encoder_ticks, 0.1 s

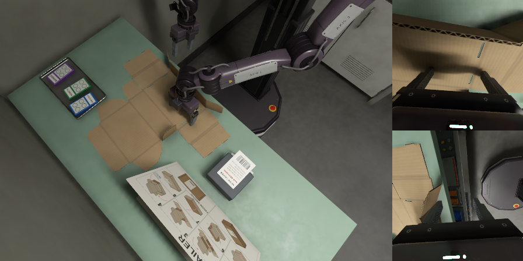R joints 67 57 -123 116 -29 -41 43, 330 -201 46, 26 6 -96, -96 5 -26, 70. L joints 23 -2 -36 62 -20 -72 55, 520 -2 16, 18 0 -98, 0 100 0, 109. Torso joints 867. Base. Camera 760 313 902, -24 -24 -94, -72 70 1
2812,2692,653,3371,1716,1586,2535,70,2309,2030,1633,2749,1822,1233,2672,109,867,0,0,2048

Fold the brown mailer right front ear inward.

2794,2678,653,3329,1745,1603,2520,70,2319,2025,1609,2706,1838,1253,2673,110,866,0,0,2048
